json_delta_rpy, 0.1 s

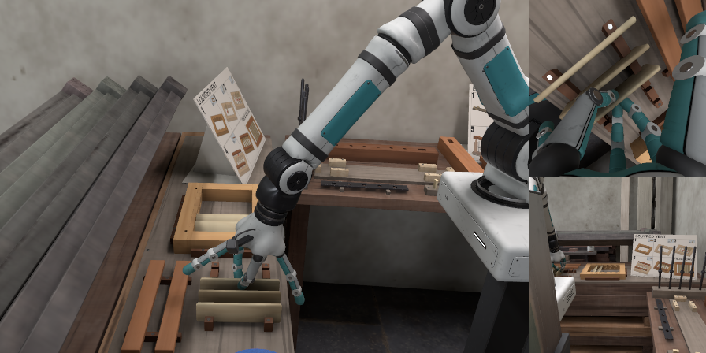R 625 142 860, 29 0 -96, 1 -100 0, 6, tips 0 -12 147, 113 -37 129, 7 9 148, -7 9 148, -112 -36 129. Camera 619 901 1446, -3 -90 -43, -100 2 4

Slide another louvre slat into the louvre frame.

{"arm": {"grip": 0.00, "thumb": {"thumb_x": 0.0, "thumb_y": 4.9, "thumb_z": -2.8}, "index": {"index_x": -3.3, "index_y": 1.1, "index_z": 2.0}, "middle": {"middle_x": -3.0, "middle_y": -3.8, "middle_z": -2.6}, "ring": {"ring_x": 1.7, "ring_y": -2.8, "ring_z": -3.0}, "little": {"little_x": 2.1, "little_y": 0.5, "little_z": 2.1}}}
